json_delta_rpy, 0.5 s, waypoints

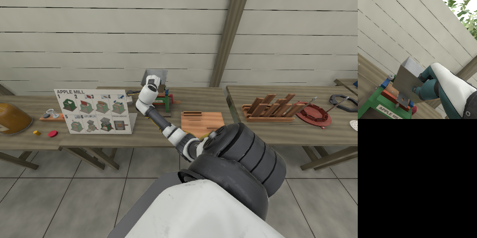R 574 -455 1013, 34 -44 -83, 58 -59 56, 0, tips 16 40 124, 21 52 126, 4 51 124, -12 51 120, -27 51 109. Base. Head -50 51. Camera 47 -62 1495, 39 -48 -79, -77 -64 1

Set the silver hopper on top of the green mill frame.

{"arm": {"position": {"x": 1.3, "y": 2.5, "z": -7.5}, "rotation": {"roll": -0.4, "pitch": -0.6, "yaw": 0.3}, "thumb": {"thumb_x": 6.2, "thumb_y": 40.9, "thumb_z": -26.2}, "index": {"index_x": -2.9, "index_y": -27.5, "index_z": -14.2}, "middle": {"middle_x": 0.5, "middle_y": -7.8, "middle_z": -4.3}, "ring": {"ring_x": 0.3, "ring_y": -2.3, "ring_z": -1.1}, "little": {"little_x": 0.7, "little_y": -2.2, "little_z": -0.8}}, "base": {"forward": 0.3, "left": 0.0, "turn_left": 0.0}, "head": {"pan": 0.1, "tilt": 0.0}}
